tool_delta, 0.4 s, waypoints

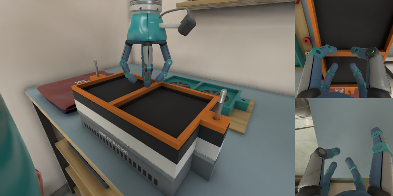R 313 19 43, 0 100 0, 100 0 10, 20, tips 0 -20 123, 75 0 122, 0 14 124, -32 0 123. L -3 101 303, 0 100 -1, 9 -1 -100, 44, tips 0 29 123, 29 0 123, 0 -29 123, -28 0 123. Base. Head 47 27. Camera 248, 0 45 89, 100 0 0

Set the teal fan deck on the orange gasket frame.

R500500500500500500501t500500500i500500500m500500500r500500500 L609405513500501502501t500500500i500500500m500500500r500500500 B500500500 E499500
